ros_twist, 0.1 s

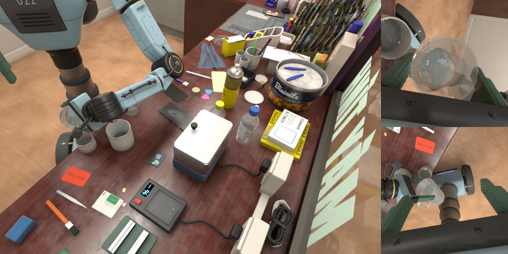R 394 -55 364, 0 0 -100, 0 -100 0, 110. L 300 46 120, -49 -64 -59, -44 -40 80, 90. Camera 851 289 677, -60 18 -78, 23 97 5

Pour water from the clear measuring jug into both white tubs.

right_twist: {linear: {x: 0.000, y: 0.000, z: 0.000}, angular: {x: 0.00, y: 0.00, z: 0.00}}
right_gripper: {position: 0.110}
left_twist: {linear: {x: -0.059, y: 0.063, z: 0.044}, angular: {x: 0.00, y: 0.00, z: 0.00}}
left_gripper: {position: 0.080}
